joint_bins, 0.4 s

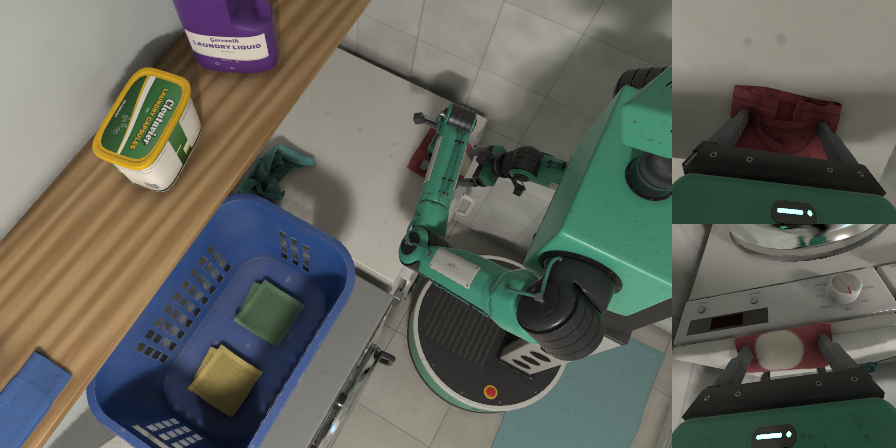R joints -39 2 -8 129 -11 -49 11, 342 -219 18, 66 -2 -75, 2 100 -1, 98. L joints 40 -12 -80 73 26 -89 -102, 447 -219 20, 20 -1 -98, -2 -100 1, 102. Torso joints 808. Base. Camera 293 577 1403, 19 -31 -93, -87 -49 -2

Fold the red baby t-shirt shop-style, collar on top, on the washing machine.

133 128 128 129 130 121 127 228 130 127 130 124 129 130 125 236 128 128 128 128
